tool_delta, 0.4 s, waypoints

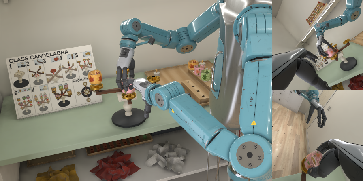R -75 527 1150, 0 100 0, -41 0 -91, 51, tips 16 13 124, 24 79 126, 6 78 125. L -34 509 961, -30 83 48, 44 56 -70, 96, tips 15 12 123, 21 -106 124, 4 -106 125. Base. Camera 763, -3 44 90, 100 8 0

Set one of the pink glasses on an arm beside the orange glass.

R500500500500500500506t499497500i500504500m500503500 L500500500 B500500500
